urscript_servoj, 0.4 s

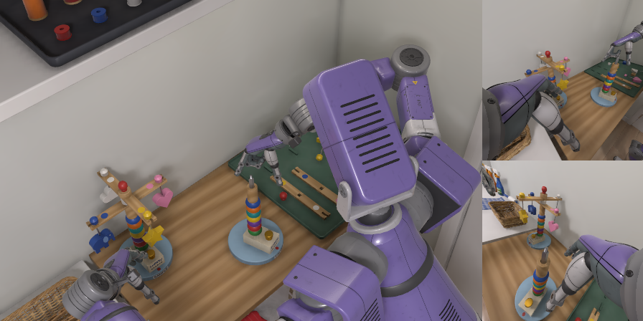R joints 136 57 -107 130 76 -51 67, 433 -75 231, -9 28 -95, 94 33 1, 70, tips 15 -12 123, 16 104 124, 6 43 74, -10 40 66. L joints 99 86 -64 98 127 -73 -9, 423 323 267, -25 -43 -87, -87 50 0, 96, tips 15 12 123, 21 -106 124, 4 -106 125, -13 -107 122. Torso joints 460. Base. Camera -219 680 1344, 47 -50 -72, -77 -63 -6
servoj([2.3655, 1.0000, -1.8625, 2.2760, 1.3309, -0.8821, 1.1757]) # right
rq_move(69) # right
set_thumb([0.015, -0.012, 0.123]) # right
set_index([0.016, 0.104, 0.124]) # right
set_middle([0.006, 0.043, 0.074]) # right
set_ring([-0.010, 0.040, 0.066]) # right
servoj([1.7254, 1.4964, -1.1218, 1.7138, 2.2136, -1.2704, -0.1614]) # left
rq_move(0) # left
set_thumb([0.015, 0.012, 0.123]) # left
set_index([0.021, -0.106, 0.124]) # left
set_middle([0.004, -0.106, 0.125]) # left
set_ring([-0.013, -0.107, 0.122]) # left
set_torso([0.460])
set_base([0.000, 0.000, 0.0000])

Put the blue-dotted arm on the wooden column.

servoj([2.3391, 1.0145, -1.9026, 2.3460, 1.1276, -0.9841, 1.4480]) # right
rq_move(119) # right
set_thumb([0.015, 0.002, 0.124]) # right
set_index([0.015, 0.091, 0.125]) # right
set_ring([-0.010, 0.041, 0.066]) # right
servoj([1.7219, 1.4960, -1.1245, 1.7129, 2.2137, -1.2677, -0.1642]) # left
set_torso([0.461])
